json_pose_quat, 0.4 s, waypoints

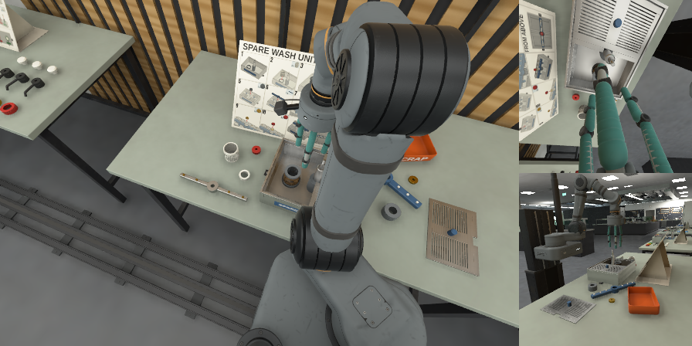R 412 202 1016, 0 -1 -100, -50 -86 1, 68. Base. Camera 2 192 1579, 46 17 -87, 35 -94 0
{"arm": {"position": [0.412, 0.202, 1.016], "rotation": [0.007, 0.965, -0.261, 0.000], "gripper": 0.068}, "base": [0.000, 0.000, 0.000]}

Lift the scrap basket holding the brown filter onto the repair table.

{"arm": {"position": [0.413, 0.232, 0.934], "rotation": [-0.001, 0.965, -0.261, 0.001]}, "base": [0.000, 0.000, 0.001]}
